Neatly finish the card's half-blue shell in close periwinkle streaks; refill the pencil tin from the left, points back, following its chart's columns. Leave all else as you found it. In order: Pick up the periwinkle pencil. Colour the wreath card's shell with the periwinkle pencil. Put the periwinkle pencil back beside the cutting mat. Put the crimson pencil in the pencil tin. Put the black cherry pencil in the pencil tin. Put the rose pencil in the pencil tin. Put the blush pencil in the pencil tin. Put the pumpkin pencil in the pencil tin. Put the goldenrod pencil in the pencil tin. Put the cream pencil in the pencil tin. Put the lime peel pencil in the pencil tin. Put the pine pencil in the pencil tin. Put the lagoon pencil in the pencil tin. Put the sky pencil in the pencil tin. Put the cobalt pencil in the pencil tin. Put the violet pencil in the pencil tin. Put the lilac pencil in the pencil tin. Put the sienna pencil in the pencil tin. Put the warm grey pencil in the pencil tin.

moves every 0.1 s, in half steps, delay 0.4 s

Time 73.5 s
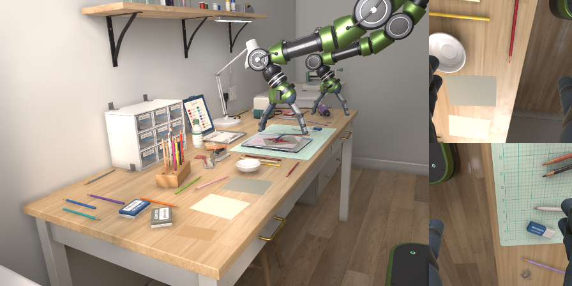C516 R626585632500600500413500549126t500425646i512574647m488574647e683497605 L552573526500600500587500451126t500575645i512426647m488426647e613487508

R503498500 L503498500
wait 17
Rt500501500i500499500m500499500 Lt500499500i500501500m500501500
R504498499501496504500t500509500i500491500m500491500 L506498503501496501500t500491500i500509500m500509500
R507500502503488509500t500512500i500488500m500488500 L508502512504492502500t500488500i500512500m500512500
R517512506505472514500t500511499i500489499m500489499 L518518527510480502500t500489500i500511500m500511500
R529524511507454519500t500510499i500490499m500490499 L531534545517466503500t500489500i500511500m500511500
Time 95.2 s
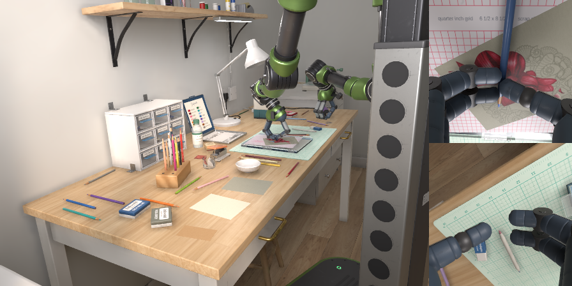C516 R622593634500600499418500443017t500482629i512517630m488517630e646549548 L562608614500600499584500445000t500508628i512492631m488492630e553530540

hold
hold
L504490499500496500500
L511482495500490500500
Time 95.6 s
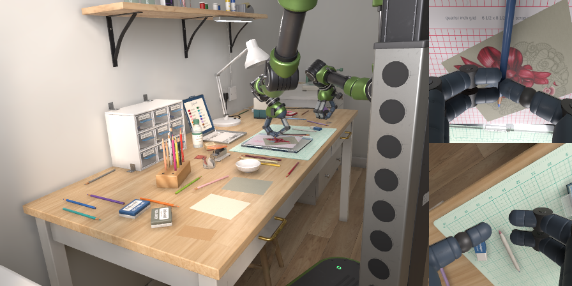C516 R622593634500600499418500443017t500482629i512517630m488517630e646549548 L562604614500600500584500445000t500508628i512492631m488492630e554531539

L526478489501472501500
L537478481501454501500
L547482469501434501500
L552486459501420501500
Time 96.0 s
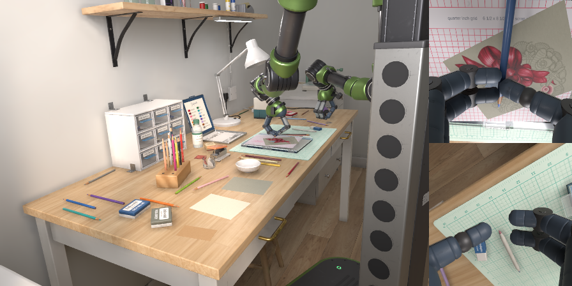C516 R622593634500600499418500443017t500482629i512517630m488517630e646549548 L562603614500600499585500447000t500508628i512492631m488492630e554532539

L552490448501412501500
L551492440501408501500
L547492436501406499500
L547492433501406499500
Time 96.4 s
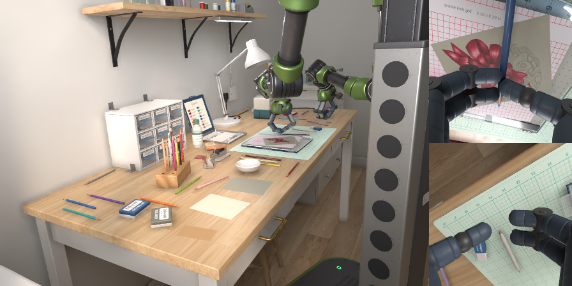C516 R622593634500600499418500443017t500482629i512517630m488517630e646549548 L569600610498600500597502477000t500508628i512492631m488492630e556538528

L548494435503408497500
L550496436503412497500
L551502443503420497500
L549506450502428496500
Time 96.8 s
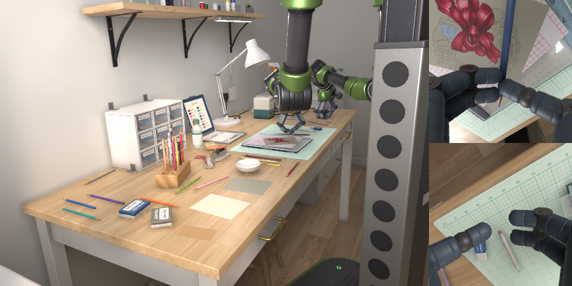C516 R622593634500600499418500443017t500482629i512517630m488517630e646549548 L577599601498600499596502529000t500508628i512492631m488492630e559546510

L545514460500442497500
L539520471500454497500
L529524481501470499500
L519524488500482500500
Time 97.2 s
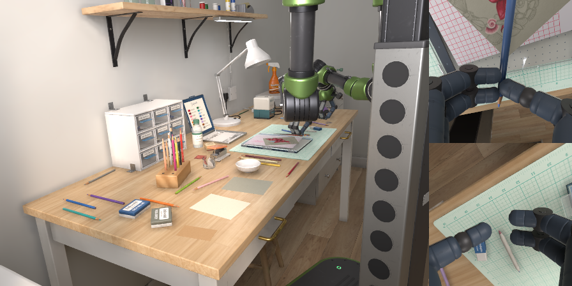C516 R622593634500600499418500443017t500482629i512517630m488517630e646549548 L586599591499600500572501570000t500508628i512492631m488492630e560549494

hold
L503508494500498500500
L500502497
hold
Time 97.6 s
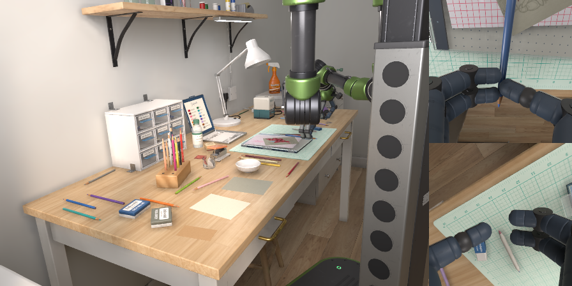C516 R622593634500600499418500443017t500482629i512517630m488517630e646549548 L591602588500600500555500584000t500508628i512492631m488492630e559549490

hold
L504500496
L509502495
L514504492
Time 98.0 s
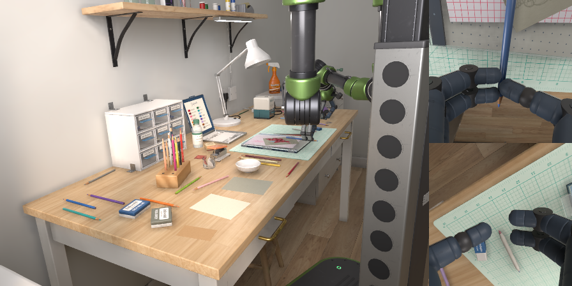C516 R622593634500600499418500443017t500482629i512517630m488517630e646549548 L591604587500600500554500584000t500508628i512492631m488492630e559549489

L514506492
L510510493
L504514496
L500516497
L500516497
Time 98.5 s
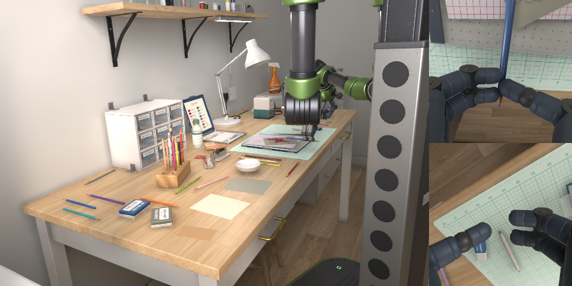C516 R622593634500600499418500443017t500482629i512517630m488517630e646549548 L593604587500600500554500584000t500508628i512492631m488492630e559549489

L500514497
L500510497
L500506497
L501504499t500489493i500509495m500509495
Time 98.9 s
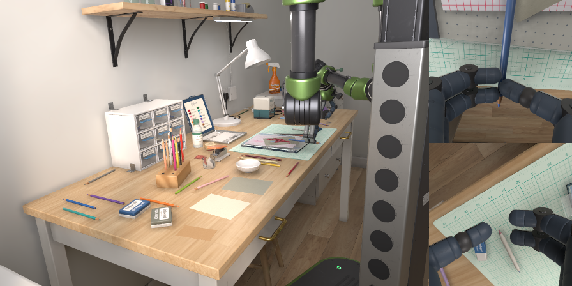C516 R622593634500600499418500443017t500482629i512517630m488517630e646549548 L594606586500600500554500584000t500508628i512492631m488492630e559549489

Lt500496498i500503499m500503499
Lt500501500i500499500m500499500
Lt500503500i500498500m500498500
Lt500504500i500496500m500496500
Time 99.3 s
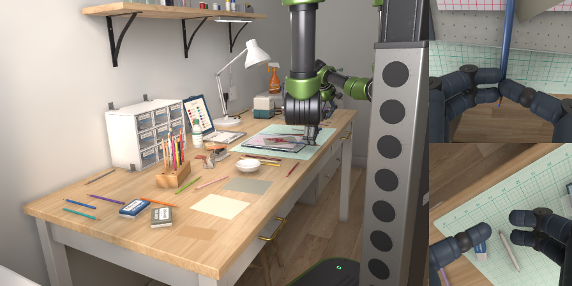C516 R622593634500600499418500443017t500482629i512517630m488517630e646549548 L594608586500600500554500584000t500508628i512492631m488492631e559549489

Lt500507500i500493500m500493500
Lt500506501
hold
L499500499
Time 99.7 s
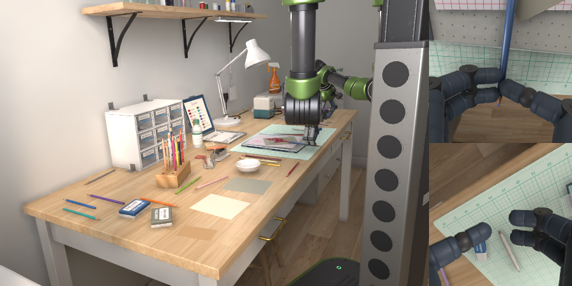C516 R622593634500600499418500443017t500482629i512517630m488517630e646549548 L594609586500600500554500584001t500509629i512491631m488491631e559549489

L500506497
L501512499
L501512499
L503508500
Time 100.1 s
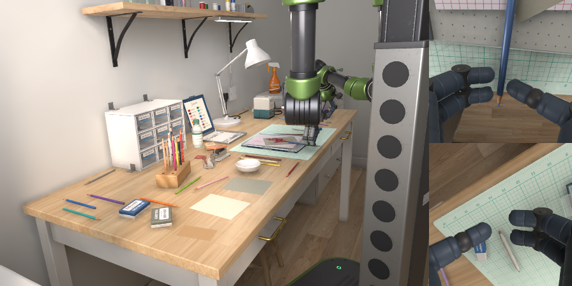C516 R622593634500600499418500443017t500482629i512517630m488517630e646549548 L594609586500600500554500584013t500515629i512485631m488485631e559549489

L501504499
hold
hold
hold
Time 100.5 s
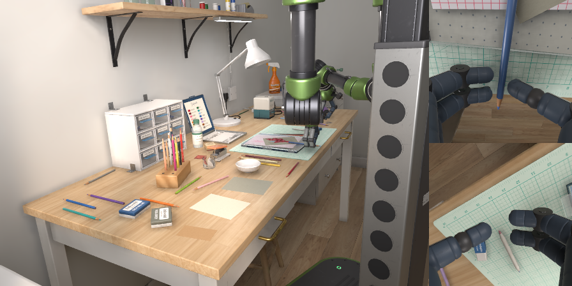C516 R622593634500600499418500443017t500482629i512517630m488517630e646549548 L594610586500600500554500584014t500516629i512485631m488485631e559549489

hold
Lt500495500i500505500m500505500
hold
Lt500495500i500505500m500505500
Lt500495500i500505500m500505500
Lt500499500i500501500m500501500
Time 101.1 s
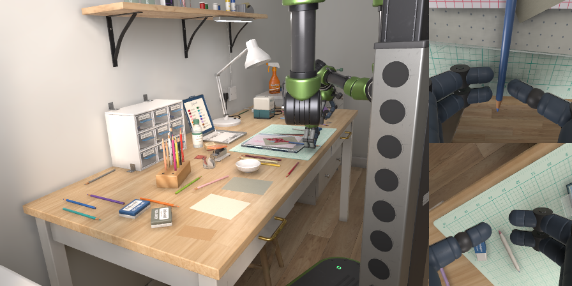C516 R622593634500600499418500443017t500482629i512517630m488517630e646549548 L594611586500600500554500584012t500515630i512486631m488486631e559549489

Lt500494496i500504497m500504497
Lt500489491i500508494m500508494
Lt500486489i500511493m500511493
hold
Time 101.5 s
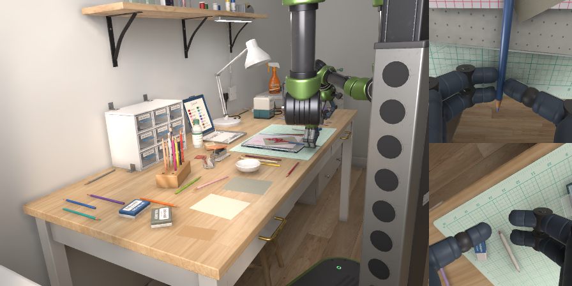C516 R622593634500600499418500443017t500482629i512517630m488517630e646549548 L594611586500600500554500584004t500511630i512490632m488490632e559549489

Lt500488492i500511494m500511494
hold
hold
L499494499
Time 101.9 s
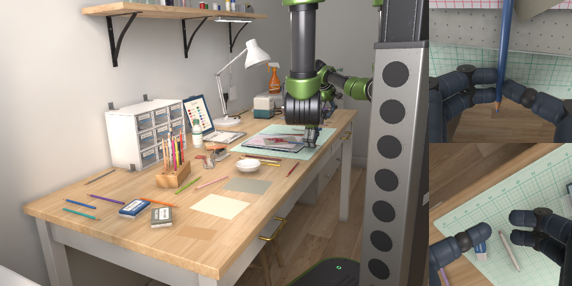C516 R622593634500600499418500443017t500482629i512517630m488517630e646549548 L594611586500600500554500584001t500509627i512490630m488490630e559549489

L499488499
L499480499
Rt500495500i500505500m500505500 L500474497
Rt500487500i500513500m500513500 L496470501501504501500
Rt500479508i500521508m500521508 L491470505504510504500
Rt500477516i500520515m500520515 L478468515508524509500
